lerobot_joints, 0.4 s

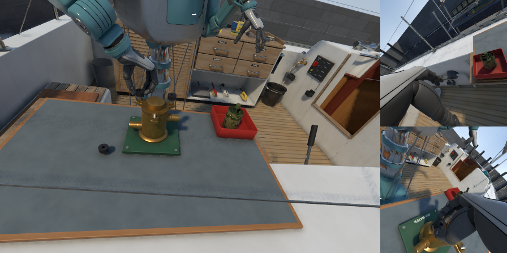R joints -11 73 -12 106 102 -51 -71, 314 -358 175, 0 -1 -100, 29 96 -1, 20, tips 14 29 124, 24 63 125, 6 64 125. L joints 6 7 -15 142 -4 -107 15, 368 179 285, 0 0 -100, -100 0 0, 96, tips 15 12 123, 21 -106 124, 4 -106 125. Torso joints 376. Base. Camera 721 -654 464, -43 65 -63, 73 66 19
{"right_j1.pos": -10.7, "right_j2.pos": 73.2, "right_j3.pos": -12.3, "right_j4.pos": 106.5, "right_j5.pos": 102.2, "right_j6.pos": -51.4, "right_j7.pos": -71.4, "right_grip.pos": 21, "right_thumb_x.pos": 13.9, "right_thumb_y.pos": 29.0, "right_thumb_z.pos": 123.6, "right_index_x.pos": 24.4, "right_index_y.pos": 63.0, "right_index_z.pos": 124.9, "right_middle_x.pos": 6.3, "right_middle_y.pos": 64.5, "right_middle_z.pos": 124.7, "left_j1.pos": 6.1, "left_j2.pos": 6.7, "left_j3.pos": -15.2, "left_j4.pos": 142.4, "left_j5.pos": -3.6, "left_j6.pos": -106.6, "left_j7.pos": 15.3, "left_grip.pos": 100, "left_thumb_x.pos": 15.1, "left_thumb_y.pos": 12.0, "left_thumb_z.pos": 123.1, "left_index_x.pos": 21.2, "left_index_y.pos": -105.7, "left_index_z.pos": 124.2, "left_middle_x.pos": 4.1, "left_middle_y.pos": -106.2, "left_middle_z.pos": 125.3, "t1.pos": 376.4, "forward.pos": 0.0, "left.pos": 0.0, "turn_left.pos": 0.0}

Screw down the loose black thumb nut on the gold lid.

{"right_j1.pos": -31.6, "right_j2.pos": 89.7, "right_j3.pos": -9.3, "right_j4.pos": 116.6, "right_j5.pos": 85.8, "right_j6.pos": -15.2, "right_j7.pos": -27.5, "right_grip.pos": 5, "right_thumb_x.pos": 16.8, "right_thumb_y.pos": 47.5, "right_thumb_z.pos": 117.8, "right_index_x.pos": 22.7, "right_index_y.pos": 53.7, "right_index_z.pos": 122.1, "right_middle_x.pos": 6.0, "right_middle_y.pos": 55.2, "right_middle_z.pos": 121.5, "left_j1.pos": 6.2, "left_j2.pos": 6.7, "left_j3.pos": -15.3, "left_j4.pos": 142.5, "left_j5.pos": -3.6, "left_j6.pos": -106.7, "left_j7.pos": 15.3, "left_grip.pos": 100, "left_thumb_x.pos": 15.1, "left_thumb_y.pos": 12.0, "left_thumb_z.pos": 123.1, "left_index_x.pos": 21.2, "left_index_y.pos": -105.7, "left_index_z.pos": 124.2, "left_middle_x.pos": 4.1, "left_middle_y.pos": -106.2, "left_middle_z.pos": 125.3, "t1.pos": 376.1, "forward.pos": 0.0, "left.pos": 0.0, "turn_left.pos": 0.0}
